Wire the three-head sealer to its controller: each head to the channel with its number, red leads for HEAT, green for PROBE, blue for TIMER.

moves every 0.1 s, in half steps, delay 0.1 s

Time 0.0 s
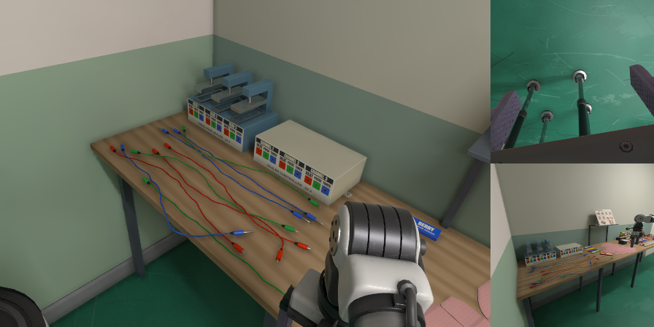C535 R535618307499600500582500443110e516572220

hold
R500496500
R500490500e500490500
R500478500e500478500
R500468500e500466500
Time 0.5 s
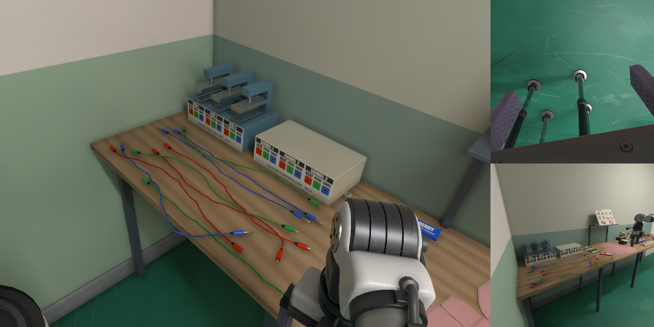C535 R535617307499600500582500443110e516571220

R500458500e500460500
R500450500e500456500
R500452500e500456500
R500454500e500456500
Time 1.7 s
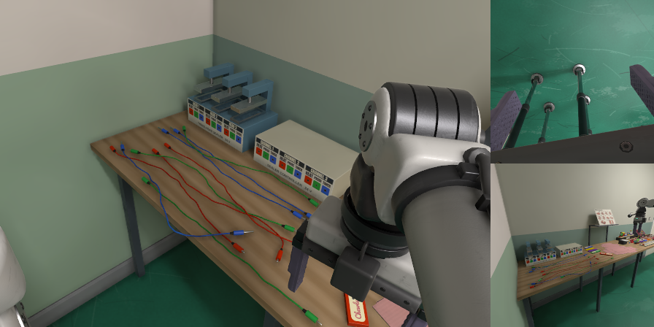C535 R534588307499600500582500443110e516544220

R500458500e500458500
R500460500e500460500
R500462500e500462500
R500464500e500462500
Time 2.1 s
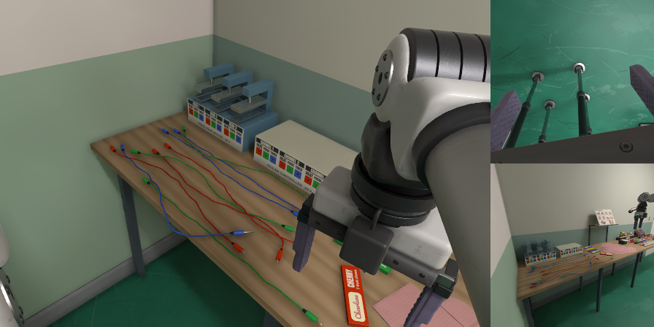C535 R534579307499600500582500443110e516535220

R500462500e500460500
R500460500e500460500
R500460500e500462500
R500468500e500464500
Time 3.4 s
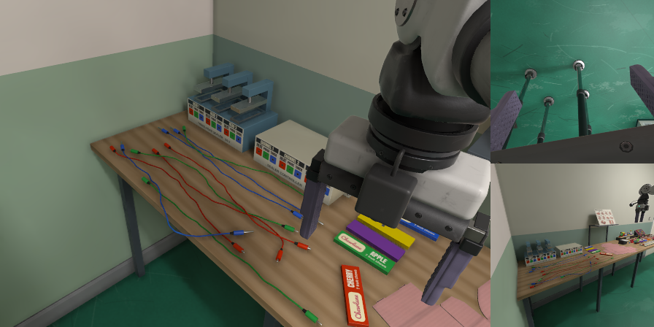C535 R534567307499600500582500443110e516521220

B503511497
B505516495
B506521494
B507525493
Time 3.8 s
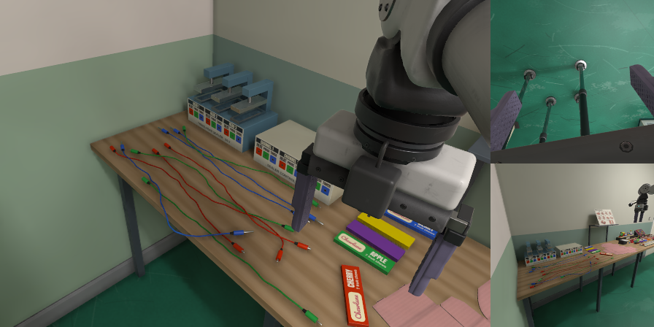C535 R532567309499600500581500442110e513521222

B508530492
B509533490
B510536489
B510539489
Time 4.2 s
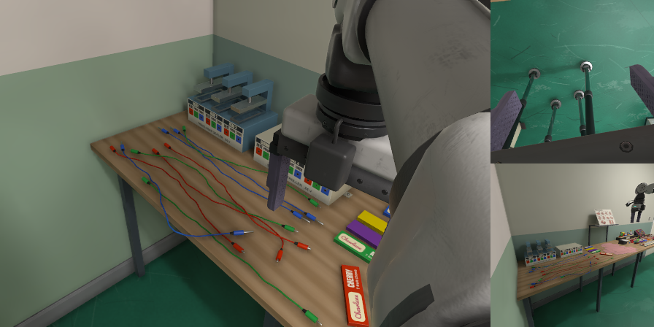C535 R526567316499600500580500440110e505521230

B511541489
B512542488
B512543487
B512543487
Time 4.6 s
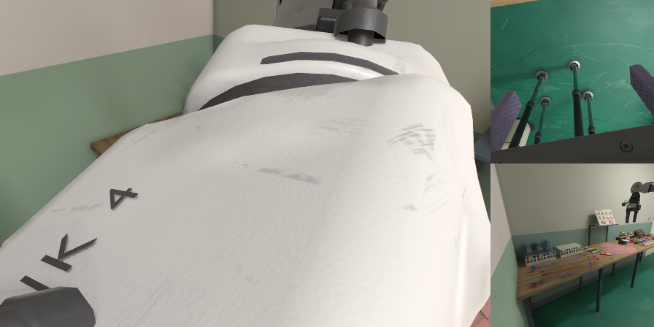C535 R517567328499600500578500437110e494521241

B512543488
B511542488
B511540488
B511538489
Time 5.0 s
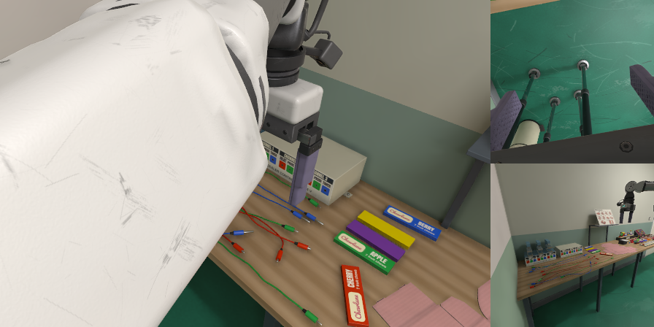C535 R508567339499600500575500434110e482521253

B510535490
B508532491
B507528492
B506524493
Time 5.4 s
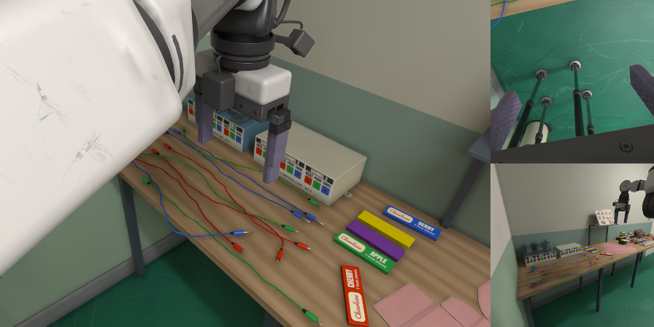C535 R502567348499600500573500432110e472521263

B506519494
B504514496
B503509497
B501504499
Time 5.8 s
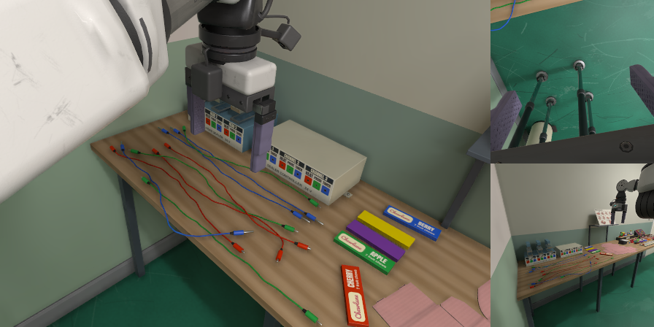C535 R498567353499600500572500431110e467521269

hold
hold
hold
hold
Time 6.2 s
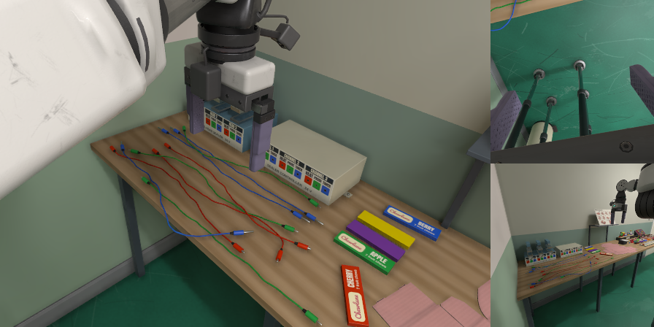C535 R498567353499600500572500431110e467521270

E500501
E498514
E494541
E489571
E486589
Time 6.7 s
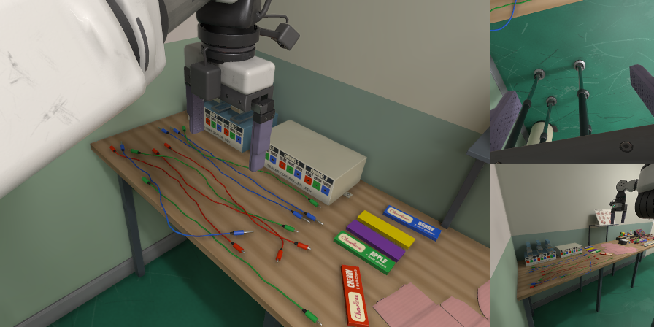C535 R498567353499600500572500431110e467521270

E486587
E490563
hold
hold
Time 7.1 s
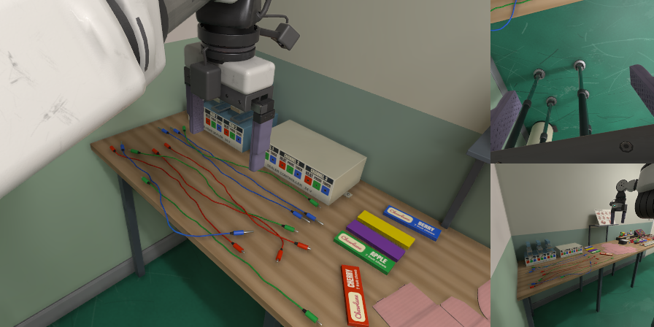C535 R498567353499600500572500431110e467521270

hold
hold
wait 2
R497504510500498500460
R494510522502496499460
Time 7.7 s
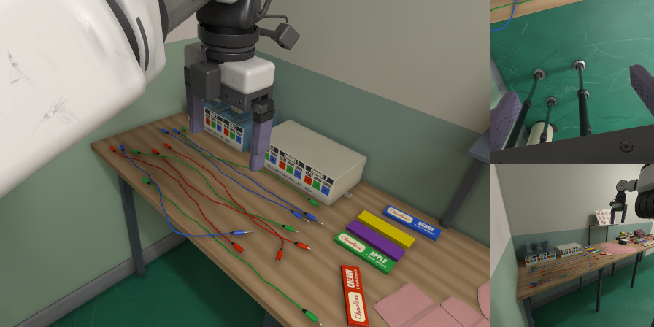C535 R498567353499600500572500431110e467521270

R490520543502492496460
R485528562501488494500
R481536580501486494500e555500549
R477540591504484495460e560500562
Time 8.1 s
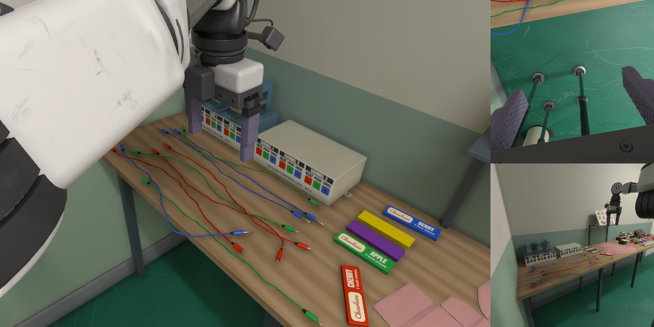C535 R496572364502600500577498436089e473521274

R475542595505482494460e561502569
R476542597505480494460e561508577
R476544597505480494467e559510583
R476544597505482494500e554510587
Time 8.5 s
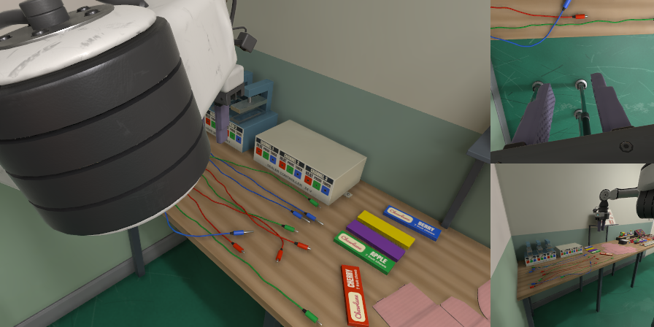C535 R490581384506600503585496447031e486522289

R476542597505482494500
R476542597505482494500
R476542597505482494500
R476542597506482495500e530518598
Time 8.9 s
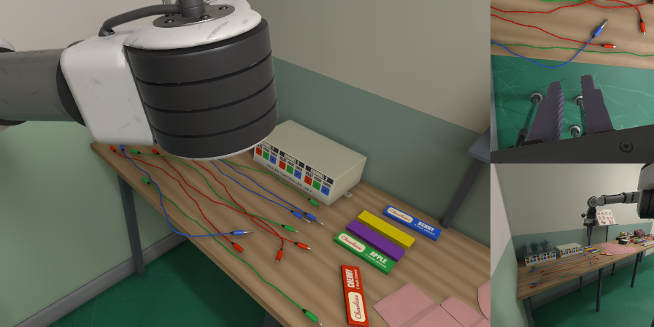C535 R486589402510599507590494457020e497525310

R476542597506482495500
R475542595506482495500
R473542596506482495500
R476542597506482495500e506526596
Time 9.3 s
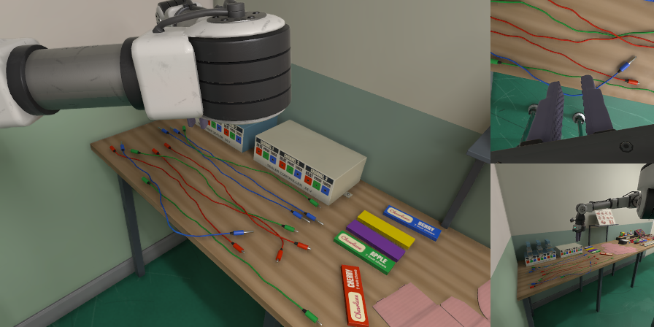C535 R480600426512598513595492471020e503530331

R476542597506480495500e501524590
R476542597506480495500e495530589
R476542597506482495500e490532589
R476542597506482495500e484530588
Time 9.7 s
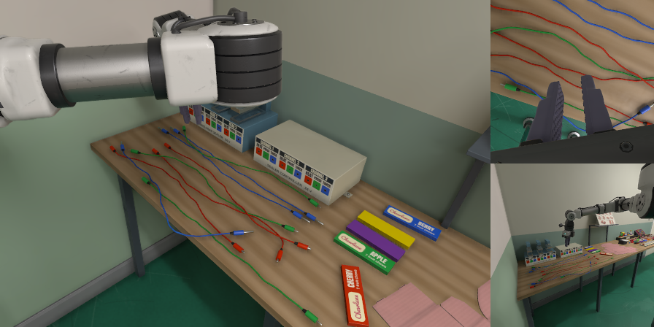C535 R475608444513597518598490483020e503536352

R473542596508482497500e481530580
R475542595509482496500
R476542597509482496500
R476540597508480497500
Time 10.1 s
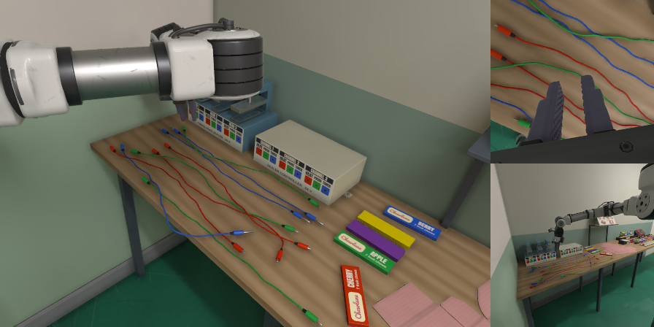C535 R469619467514596525599487497020e499543370

R476542597508480497500e463530574
R476542597508482497500e458528573
R476540597508482497500e454536568
R475540595509482498500e450538566
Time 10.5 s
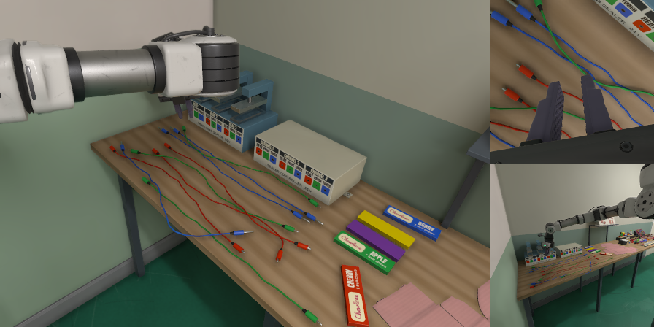C535 R464627486512594531598485509020e491550387

R479538587509484498500e451534558
R485530572506486498500e455524550
R491520550504490499500
R493512530504494499500
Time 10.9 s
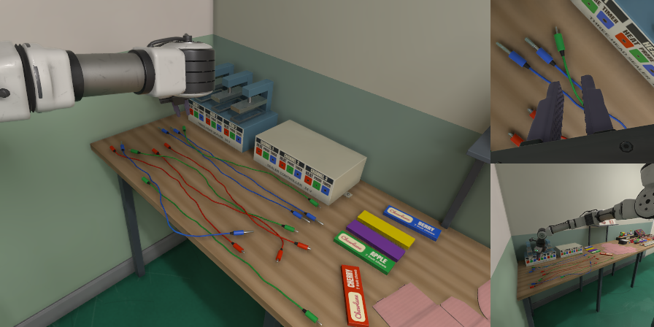C535 R459635504509593536596483520020e480557400

R498504514
hold
R503500500500500500500
hold
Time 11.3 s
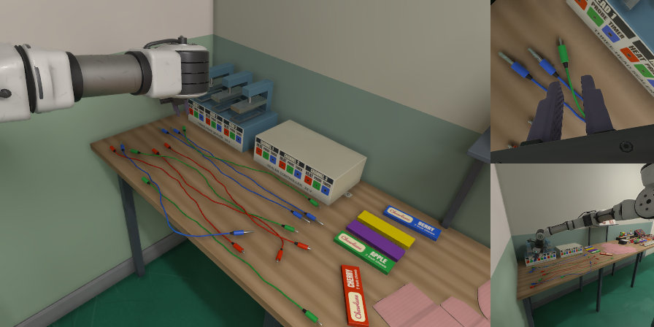C535 R458636508509592538596482523020e477558402

R500500500
hold
R500498497 B501500500
R500500493 B503501500
R499500488 B505503500
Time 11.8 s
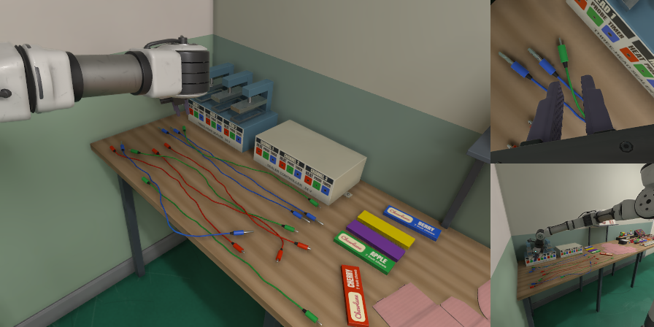C535 R458636508508592538596482523020e477558402

R496502485 B506504500
R495500484 B508505500
R494500479 B509506500
R496500475 B511507500
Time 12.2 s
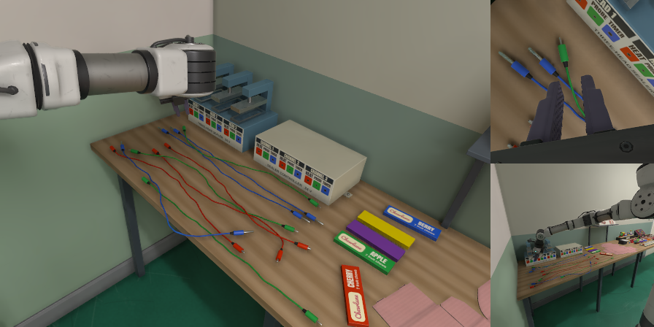C535 R458636508509592538596482523020e480558403

R492502473 B512507500
R494500472 B513507500
R492500470e515492483 B513508500
R494500469e515492483 B514508500
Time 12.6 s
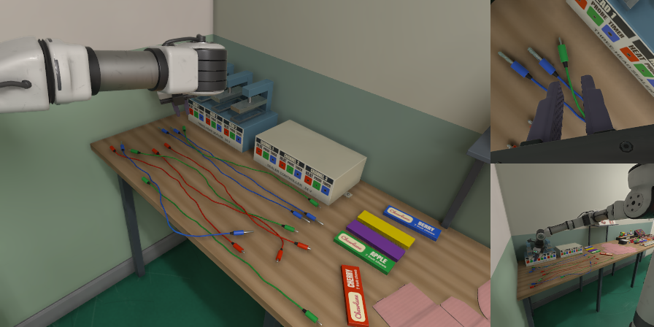C535 R458636508509592538596482523020e485558405

R491500469e515496481 B514508500
R491502469e515496481 B513508500
R492500470 B513508500
R494498472 B512507500
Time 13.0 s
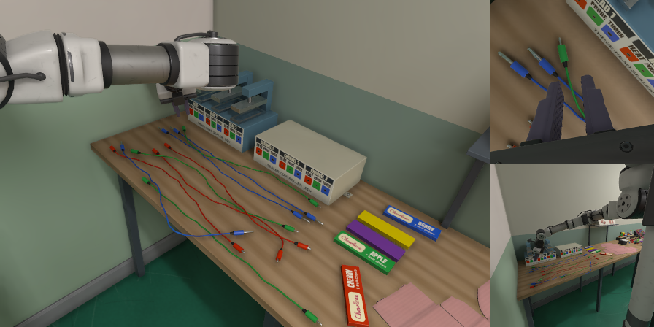C535 R458637508508592538596482523020e490557407

R495500476 B511507500
R496502478 B509506500
R495500481 B508505499
R496500485 B507504499
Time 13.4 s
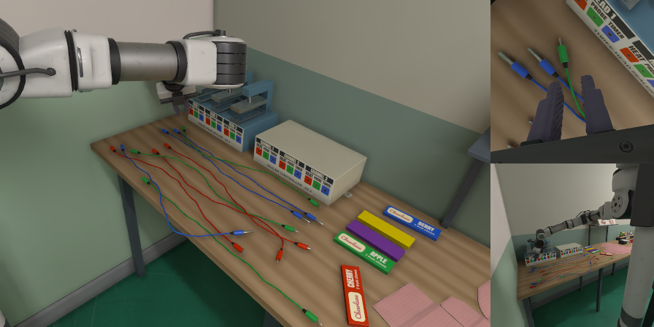C535 R458637508509592538596482523020e494556409

R498500491 B505503500
R498500494 B503502501
hold
hold
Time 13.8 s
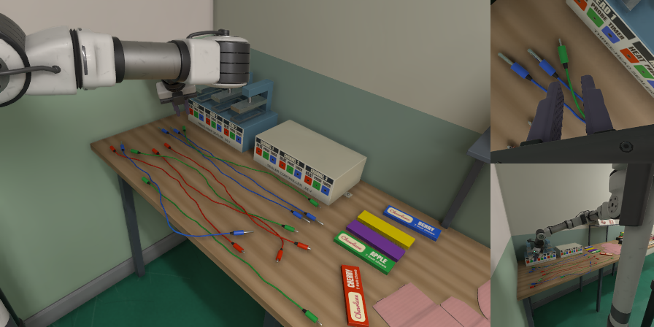C535 R458636508508592538596482523020e495556410

hold
R499508508501500502496
R496518521502500503500
R495532536504498505500
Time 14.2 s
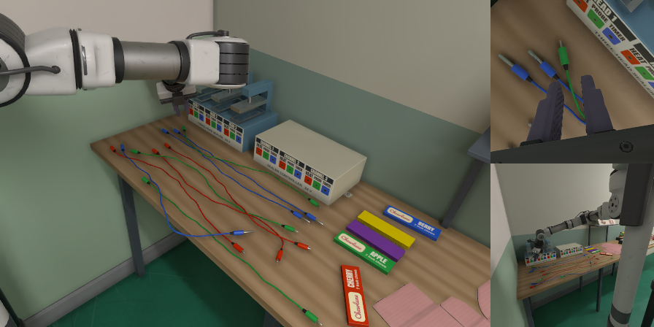C535 R457637509508592539596482522020e495557411

R495540546505498506500
R494534542505498506500
R496522528
R498510514
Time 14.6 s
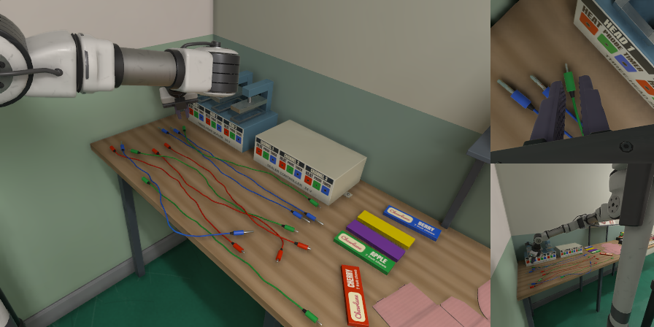C535 R456645518503591541596486523016e490563415

hold
R500500500
hold
R502500499500500500504
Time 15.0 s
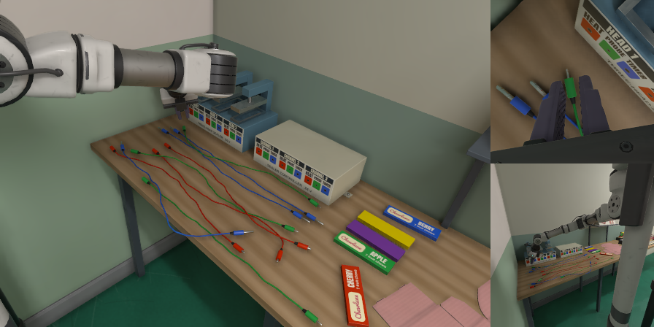C535 R456646519503591541596486523016e489564416

R500506500499502498500
R500512497496502498500
R502522496491502494500e486498518
R504530495488502491500e481498525
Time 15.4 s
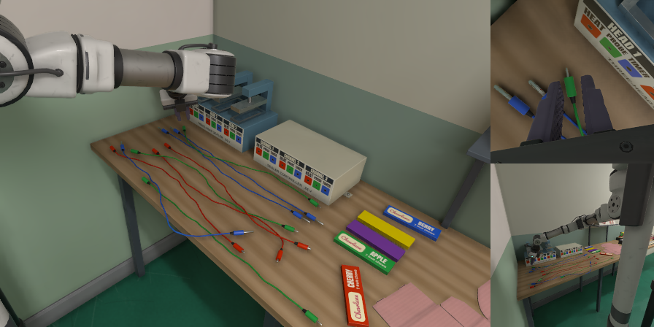C535 R456647519505592539596485523020e489565417

R502534496492502493500
R500532497495502496500
R499528498
R500522500
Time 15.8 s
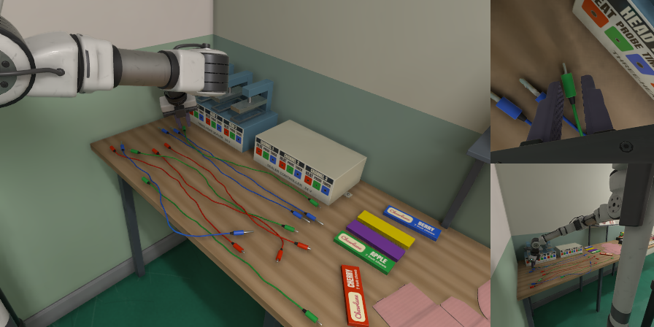C535 R457654518509594534596482523020e485566420

R502512499
hold
R500500500
R500500500500500500481
hold
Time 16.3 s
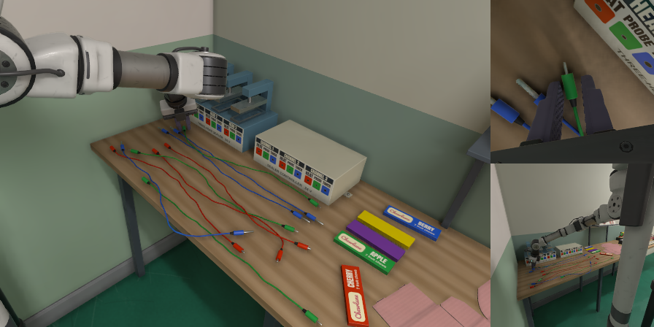C535 R457656518509594534596482523020e484568421

hold
hold
hold
hold
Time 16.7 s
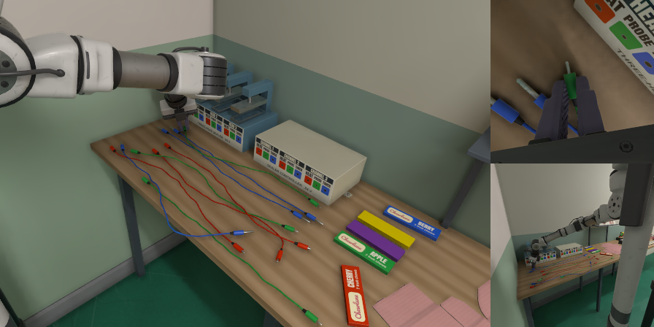C535 R457656518509594534596482523010e484568421

hold
hold
hold
R494492495
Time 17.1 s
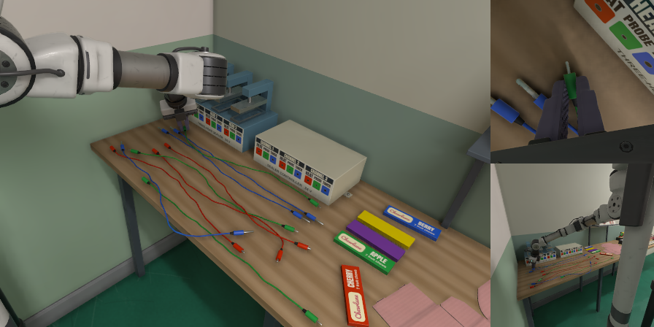C535 R457656518509594534596482523010e484568421

R485480487
R476470478500502500500
R465462471501506502500e516476491
R449458466500512503500e509476498
